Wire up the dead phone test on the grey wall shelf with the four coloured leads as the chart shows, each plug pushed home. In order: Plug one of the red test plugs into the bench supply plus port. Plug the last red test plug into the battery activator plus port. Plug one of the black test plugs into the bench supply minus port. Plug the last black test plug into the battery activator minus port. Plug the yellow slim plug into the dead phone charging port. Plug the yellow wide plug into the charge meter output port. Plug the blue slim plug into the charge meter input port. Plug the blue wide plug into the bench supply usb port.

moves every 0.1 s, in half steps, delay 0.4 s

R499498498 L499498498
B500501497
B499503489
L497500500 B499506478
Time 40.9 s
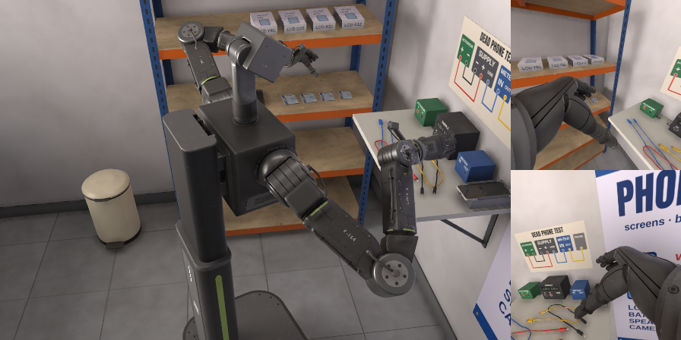C536 R614677521527552581595470488081t513490603i518589604m503590605r489590602l476588586e567704427 L545668630573568508493520402081t513510603i518411604m503411605r489410602l476412586e441642632

B499509467
B498512457
B498515448
B498517440
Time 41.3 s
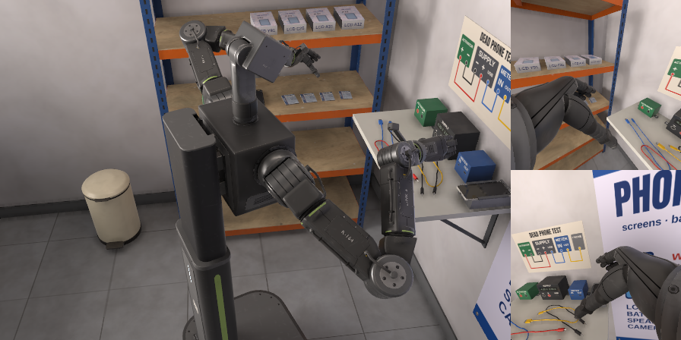C536 R614678519529552580594470486081t513490603i518589604m503590605r489590602l476588586e566704426 L547668629573568507490520402081t513510603i518411604m503411605r489410602l476412586e442641632

B498519433
B497521428
R497500500 B497522424
B498522422
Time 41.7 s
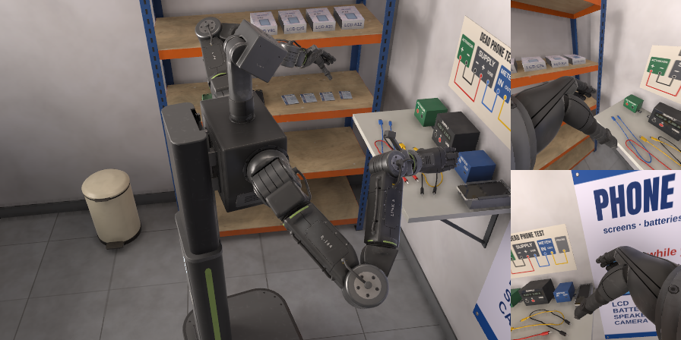C536 R611677504540552575591470473081t513490603i518589604m503590605r489590602l476588586e552704419 L560668623573568496477520405081t513510603i518411604m503411605r489410602l476412586e455642640

B498522422
B498521423
B498520426
B498519431
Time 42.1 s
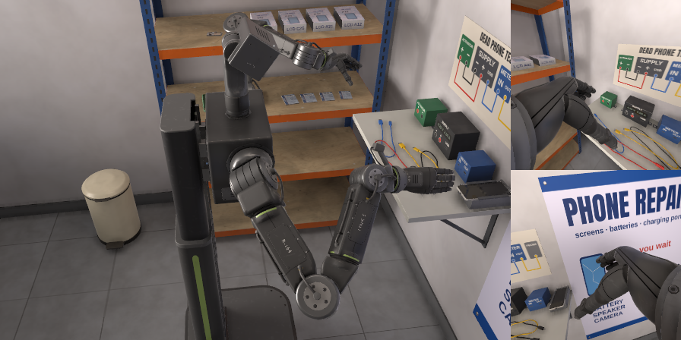C536 R601677482555552565583470453081t513490603i518589604m503590605r489590602l476588586e526704413 L578668609570568480456520412081t513510603i518411604m503411605r489410602l476412586e479642649

B497518437
B497516445
B498513453
B499511462
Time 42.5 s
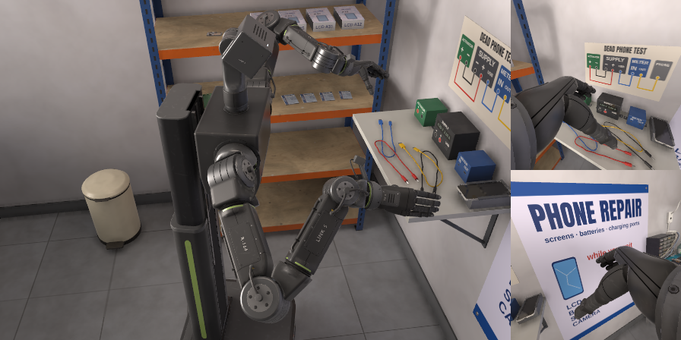C536 R587678462569552550570470435081t513490603i518589604m503590605r489590602l476588586e497704412 L594668591564568465437520425081t513510603i518411604m503411605r489410602l476412586e507641652

B499508473
B499504484
B499501493
B498501492
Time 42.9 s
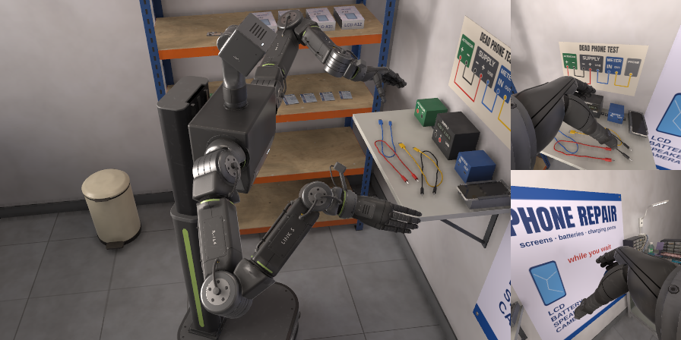C536 R574677451576552539559470425081t513490603i518589604m503590605r489590602l476588586e476704416 L601668577558568455426520436081t513510603i518411604m503411605r489410602l476412586e527642651

B496503483
B493505471
B491507461
B489508451
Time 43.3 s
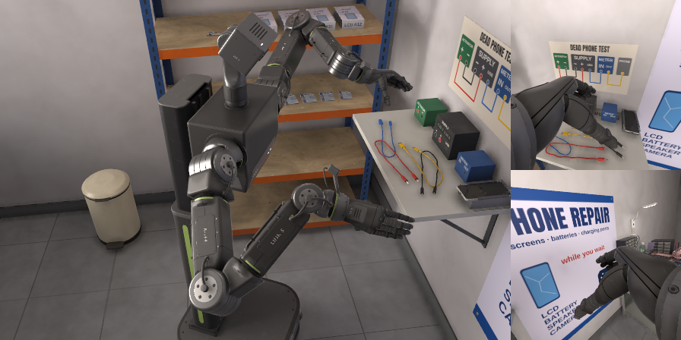C536 R570678448578552535556470422081t513490603i518589604m503590605r489590602l476588586e469704418 L603668573555568452423520439081t513510603i518411604m503411605r489410602l476412586e533642650

B487509442
B485511435
B484512429
B483513425
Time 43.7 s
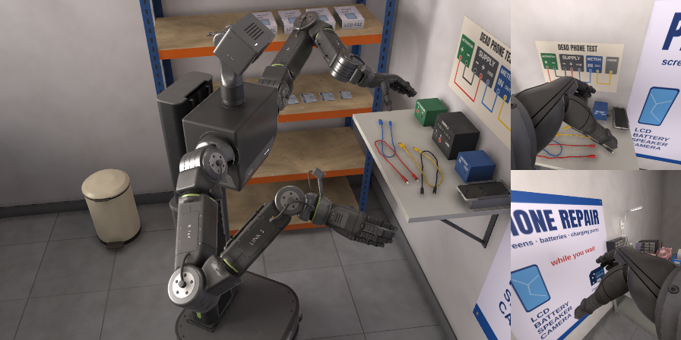C536 R558678442581552527548470417081t513490603i518589604m503590605r489590602l476588586e457704421 L603668563550568447418520447081t513510603i518411604m503411605r489410602l476412586e540642647

B482513423
B482513422
B483513423
B483513426
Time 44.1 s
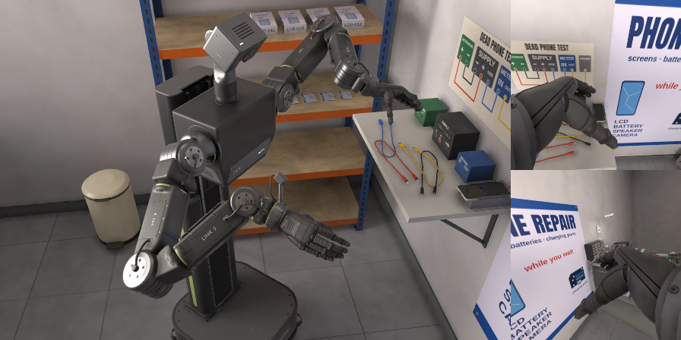C536 R531678432585552511530470409081t513490603i518589604m503590605r489590602l476588586e430704432 L600668542539568438409520465081t513510603i518411604m503411605r489410602l476412586e555642638

B484512431
B485511437
B487509444
B489508452
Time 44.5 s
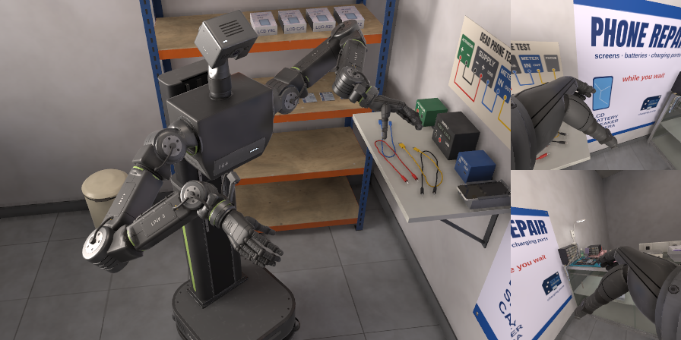C536 R499678429585552490508470405081t513490603i518589604m503590605r489590602l476588586e400704452 L592668519523568431403520487081t513510603i518411604m503411605r489410602l476412586e570642623

B492506462
B494504472
B496503484
hold
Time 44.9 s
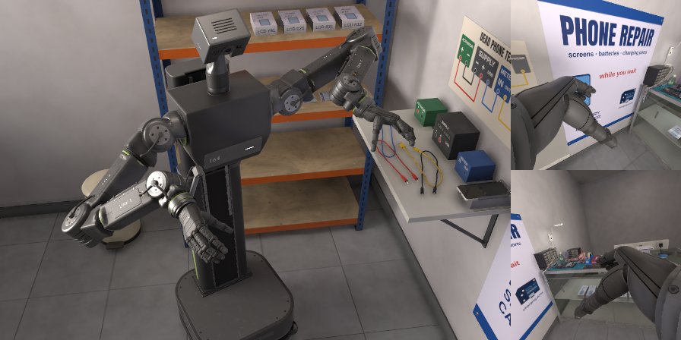C536 R474677432581552475490470405081t513490603i518589604m503590605r489590602l476588586e380704474 L582668504510568428402520505081t513510603i518411604m503411605r489410602l476412586e580641609

hold
hold
hold
hold
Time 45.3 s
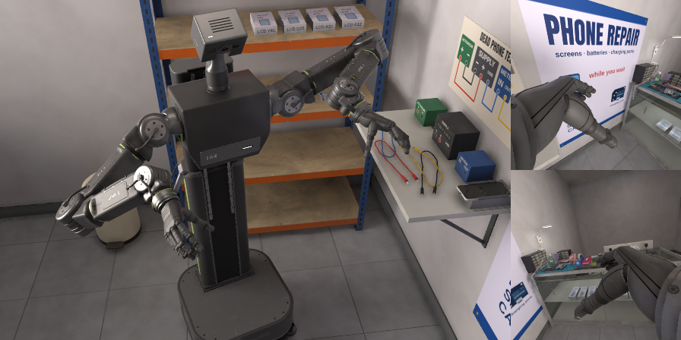C536 R464678434579552469483470406081t513490603i518589604m503590605r489590602l476588586e372704485 L577668498505568427403520512081t513510603i518411604m503411605r489410602l476412586e583641601

hold
hold
hold
hold
Lm500502500
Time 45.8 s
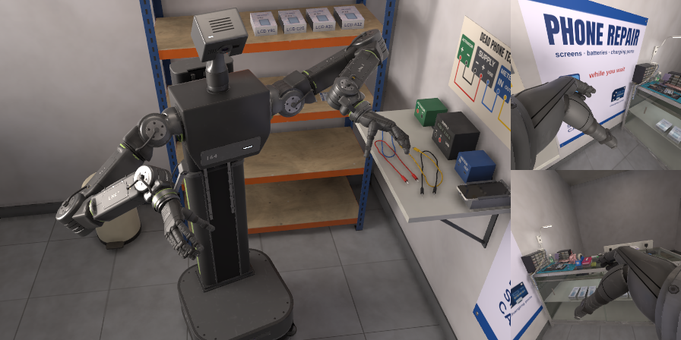C536 R465678434579552469483470406081t513490603i518589604m503590605r489590602l476588586e372704485 L577668498505568427403520512081t513510603i518411604m503411605r489410602l476412586e583642602

Li498500500m500517498r500511501l500503502
Li496500500m500540486r500539494l501520506
Li496500500m501548466r501552474l505547495
Li497500500m502535461r502543458l506552471
Lm502515470r502521460l504535461
Lr501504477l501510468
Lr500500491l500500486
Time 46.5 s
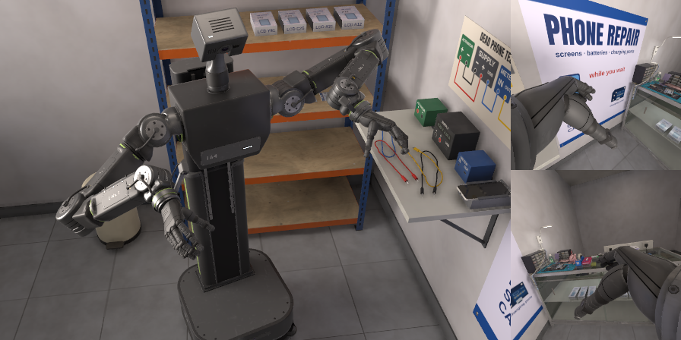C536 R465678434579552469483470406081t513490603i518589604m503590605r489590602l476588586e372704485 L577668498505568427403520512078t513510603i516411604m503428603r489423603l477417588e583642602

hold
L501502502r500500499
L506510501503500500500l500500499e499496498
L517524499507502502500e496492501
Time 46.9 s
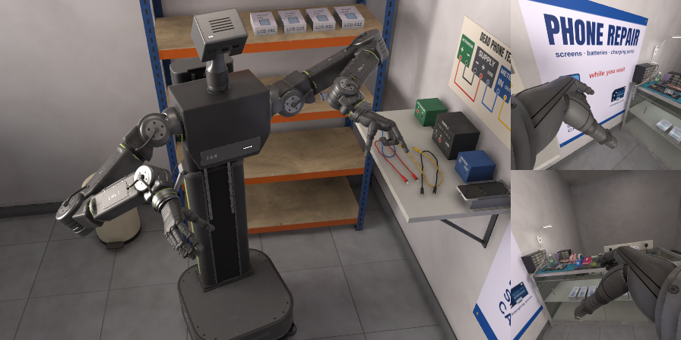C536 R465678434579552469483470406081t513490603i518589604m503590605r489590602l476588586e372704485 L577668498505568427403520512061t513511603i513411604m505463563r491466559l482468555e583642602

L530540499512502503500e492484503
L545558502515502503500e490480503
L563576511519500505500e487476506
L578592527522500505500e482472509
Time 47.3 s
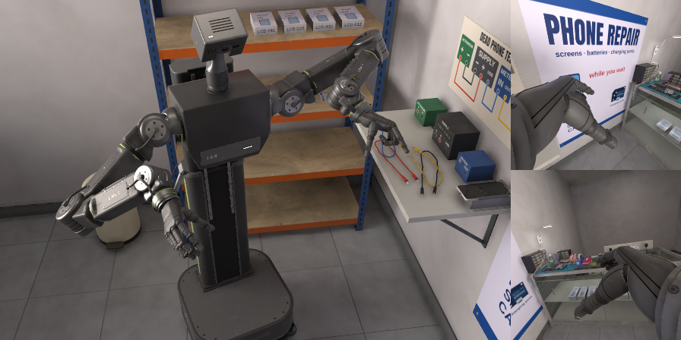C536 R465678434579552469483470406081t513490603i518589604m503590605r489590602l476588586e372704485 L578669498505568427403520512061t513511603i513411604m505463562r491466556l482468551e583642601

L594604548526498507500e479470512
L607610573528496506500e474468516
L615612603529492508500e472466520
L616608633529490508500e467466523
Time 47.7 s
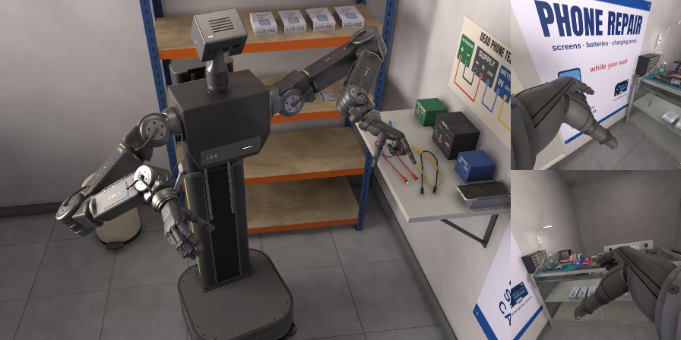C536 R465678434579552469483470406081t513490603i518589604m503590605r489590602l476588586e372704485 L585679498502575433403516515061t513511603i513411604m505463562r492466556l482468550e582639602

L612600659527488509500e466466525
L601588681527488509500e463468527
L583574694526486510500e463470527
L563560698523486510500e463472527
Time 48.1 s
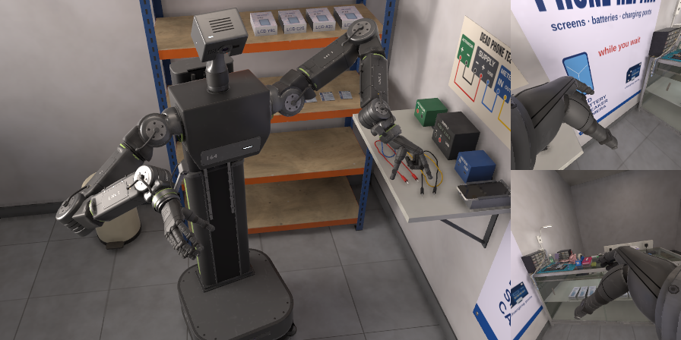C536 R465678434580552469484470406081t513490603i518589604m503590605r489590602l476588586e372704485 L602698508500584446402510516061t513511603i513411604m505463562r492466556l482468550e578634605

L544546690520486509500e465476523
L528534670517488509500e469478519
L515524641513490507500e474482513
L505514606509492505500e481486508
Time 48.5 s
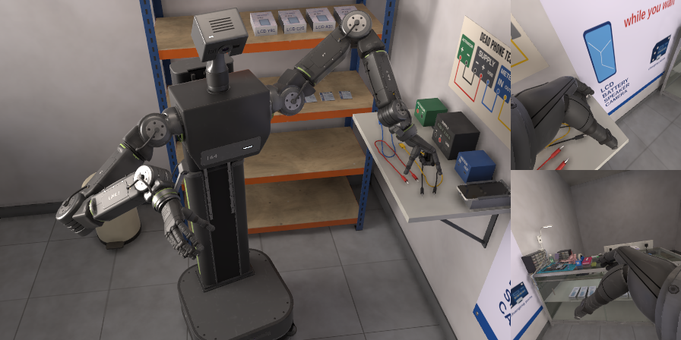C536 R465678434580552469484470406081t513490603i518589604m503590605r489590602l476588586e372704485 L620715537498591459401502511061t513511603i513411604m505463562r492466556l482468550e572629611

L500508567e488490504
L498502532504496502500e494494499
Le499496498
hold
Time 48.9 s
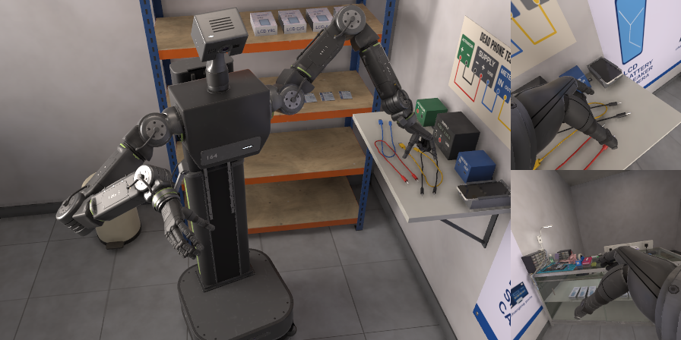C536 R465677434580552469484470406081t513490603i518589604m503590605r489590602l476588586e372704485 L627722567495595468400496504061t513511603i513411604m505463562r492466556l482468550e566626615

hold
hold
hold
hold
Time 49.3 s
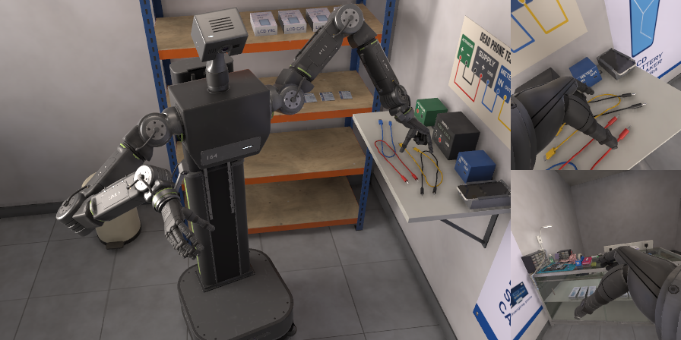C536 R465678434579552469483470406081t513490603i518589604m503590605r489590602l476588586e373704485 L627723576494595470400494501061t513511603i513411604m505463562r492466556l482468550e565625616

L497498502
hold
hold
L497498502
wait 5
L501512504t500495501i500505501
L503530508t500491500i499510499
L507550509t500489496i500512495
L510564513t500487489i500513487
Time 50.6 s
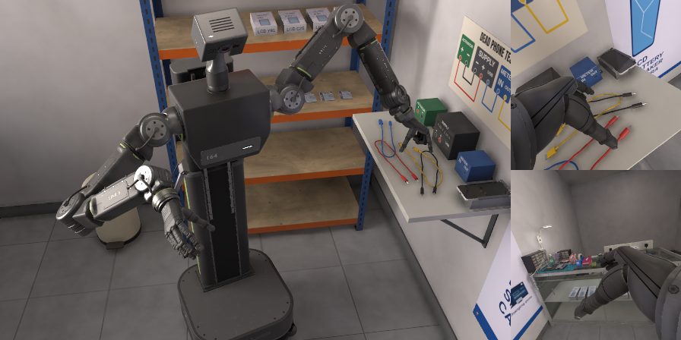C536 R465678434579552469483470406081t513490603i518589604m503590605r489590602l476588586e373704485 L627723576494595470400494501061t513511603i513411604m505463562r492466556l482468550e564624616

L510566513t500488487i500511488
L507560512t500489490i500510492
L505546509t501489495i501510497
L502532506t501490498i501510499
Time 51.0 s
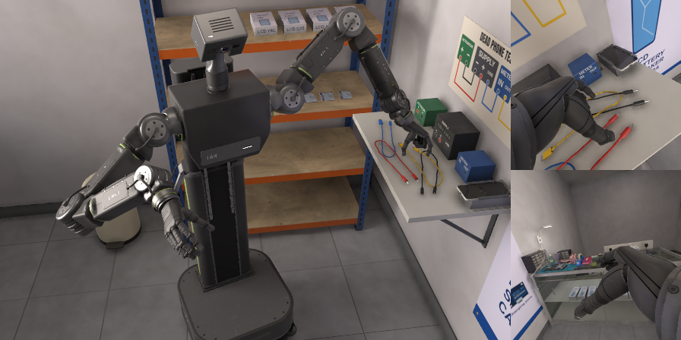C536 R465678434579552469484470406081t513490603i518589604m503590605r489590602l476588586e372704485 L628729577494595470400494501044t513500602i513424602m505463562r492466556l482468550e566629618

L501516504t501495500i501505500
L500506503t500498500i500504500
Li500502500
hold
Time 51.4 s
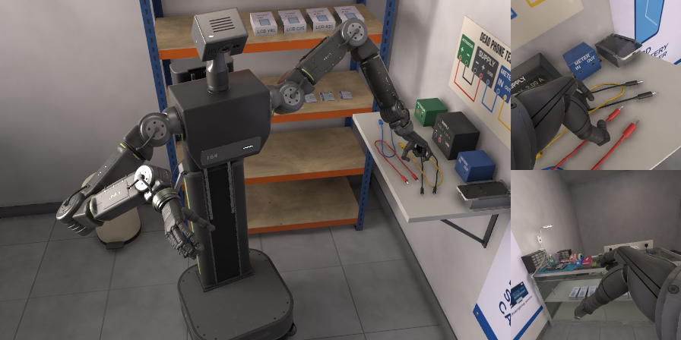C536 R465678434579552469484470406081t513490603i518589604m503590605r489590602l476588586e372704485 L630739579494595470400494501023t513486591i513437591m505463562r492466556l482468550e570639623

Lt500497499
Lt500498499i500503499r500500499
Lt500499500i500501500
Lt500497499i500503499
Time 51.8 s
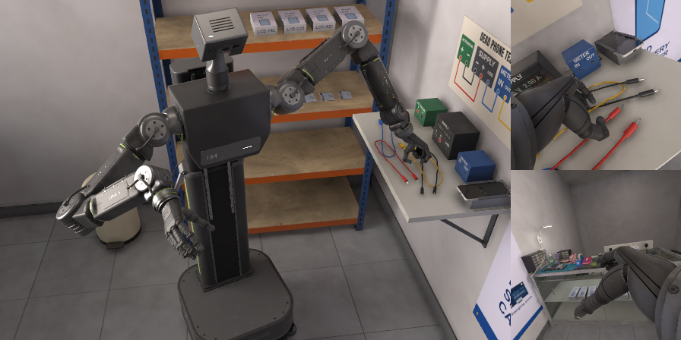C536 R465678434579552469483470406081t513490603i518589604m503590605r489590602l476588586e373704485 L630740579494595470400494501017t514482591i514442591m505463562r492466556l482468550e571641623

Lt501491498i501508497m500500498r500500498l501499498
Lt500499500i500500501m499500500r500500501l501500500
Lt500501501i499497501r500500501
L498506497501502502500t500502501i499496502m500500501l500500501
L497522490501502504500
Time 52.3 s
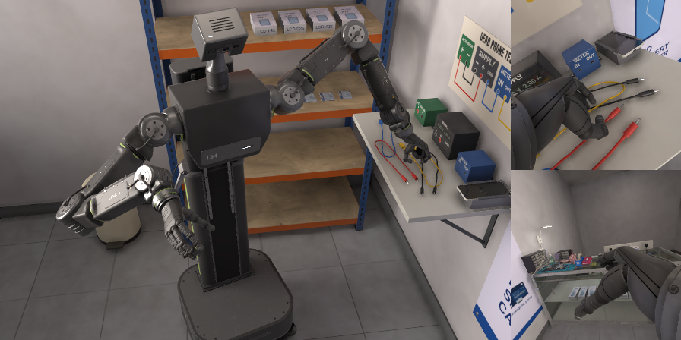C536 R465678434579552469483470406081t513490603i518589604m503590605r489590602l476588586e373704485 L630740579494595470400494501013t514479590i515445591m505463562r492466555l482468550e571641623

L496540483501502507500
L498550481499502508500
L498548484501502507500
L498540491
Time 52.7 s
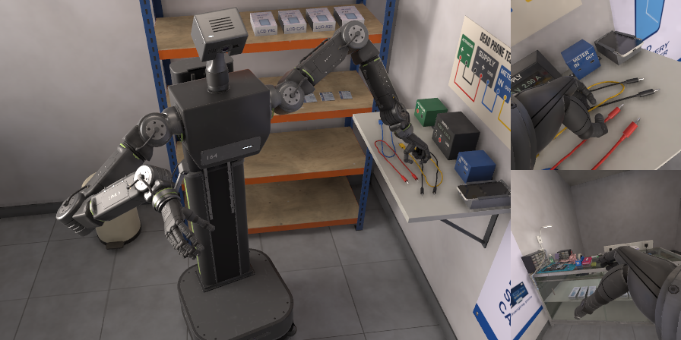C536 R465678434579552469483470406081t513490603i518589604m503590605r489590602l476588586e373704485 L630741579494595471400494501011t514478590i514444591m505463562r492466556l482467550e571641623

L498526497
hold
L497504500
hold
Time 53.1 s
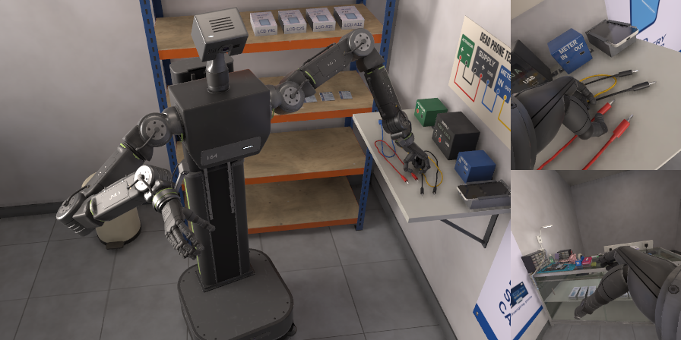C536 R465678434579552469484470406081t513490603i518589604m503590605r489590602l476588586e372704485 L630749576489595471401489502011t514477590i514444592m505463562r492466556l482467550e576646620

hold
hold
Lt500496500i500505500
hold
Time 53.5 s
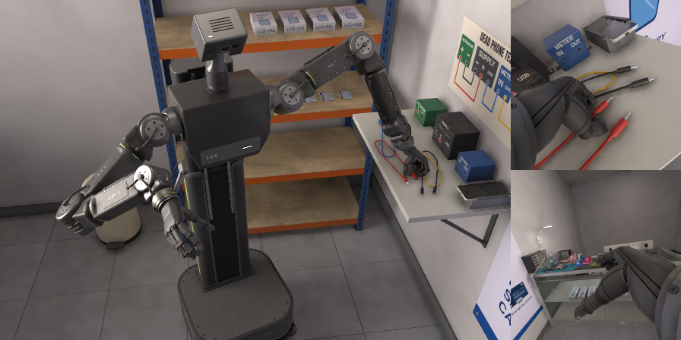C536 R465678434579552469483470406081t513490603i518589604m503590605r489590602l476588586e372704485 L630751575489595471401489502011t514477590i514444591m505463562r492466556l482467550e577649620

hold
Lt500497501i500505500
Li501505500
Lt500498500i501505500
L496504501t500503499i501506499
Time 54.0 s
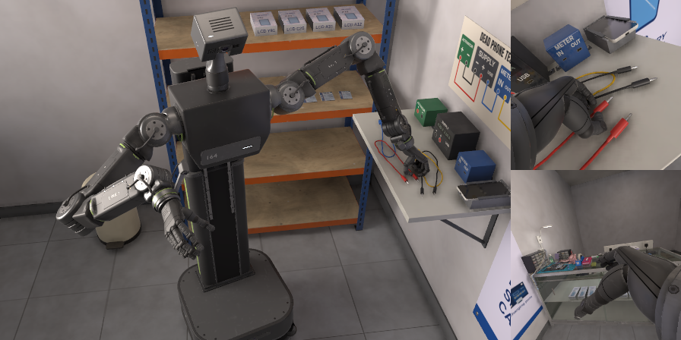C536 R465678434579552469483470406081t513490603i518589604m503590605r489590602l476588586e373704485 L630751575489595471401489502007t514474590i515446592m505463562r492466556l482467550e577649620

Li501506499
Lt500504500
Lt500499500i500502499r500500499
Lt501495499i501503498m500500498r500500498l500500498
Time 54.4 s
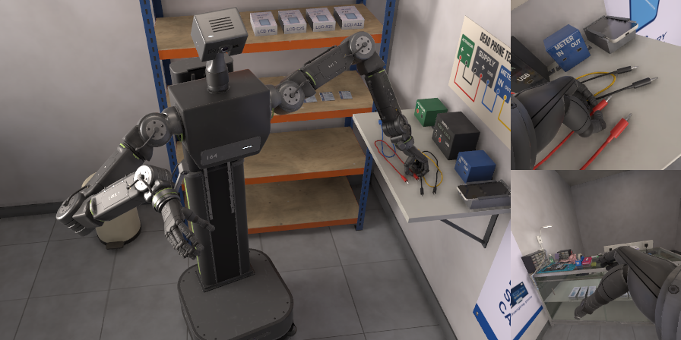C536 R465678434579552469483470406081t513490603i518589604m503590605r489590602l476588586e373704485 L630751575489595471401489502003t514472591i515449592m505463562r492466556l482467550e577649620

Lt500496500i499500500m500500501r500501500l501500500
Lt501500500
Lt500498499i500503499m500500501
Lt500496498i501506497m500500497r500500498l500500498
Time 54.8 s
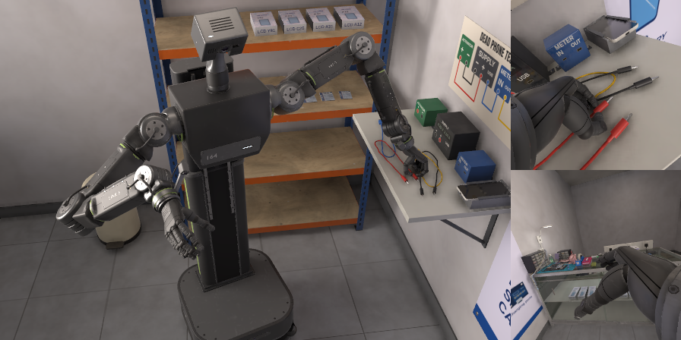C536 R465678434579552469483470406081t513490603i518589604m503590605r489590602l476588586e373704485 L630752575489595471401489502004t514475590i516452592m505463562r492466555l482467550e577649620

Lt500495498
Lt500497499i501505498
Lt501496499i501505498m500500497r500500497l500500498
Lt501495498i501506498
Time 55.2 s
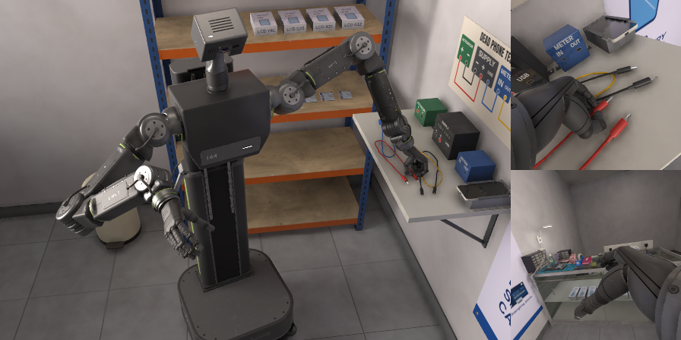C536 R465678434579552469483470406081t513490603i518589604m503590605r489590602l476588586e372704485 L630752575489595471401489502002t515473590i515452592m505463563r492467556l483467550e577649620

Lt501494498m500500497l501500498
Li501507497m500500497r500500498l501499498
Lr500500498
Lm500500498r500500498l500500498
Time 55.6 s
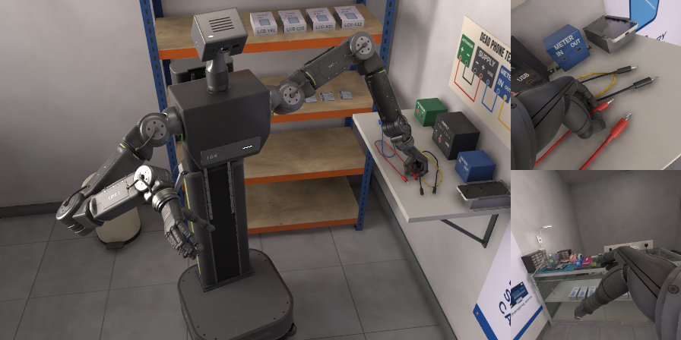C536 R465678434579552469483470406081t513490603i518589604m503590605r489590602l476588586e373704485 L630752575489595471401489502001t515472590i516453591m505463559r492467552l482467547e577649620

Lt501494497m500500498r500499498l500500498
hold
L497500502t501492497i502508496m500499499l500499499
L497486502t501489495i502511494r500499499
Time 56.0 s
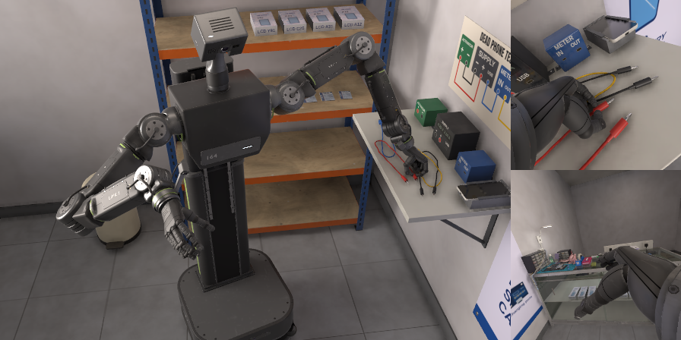C536 R465678434579552469483470406081t513490603i518589604m503590605r489590602l476588586e373704485 L630752575489595471401489502001t515472590i515453591m506463555r492467550l482466545e577649620

L497470502i502512493l500499500
L499452506500494500500t502487493i501513492r500499500
L501444514500486500500r499499500
L503450523499474498500t501490495i501510494r499499499
L505462532500464497500t501493497i501508496m500500499
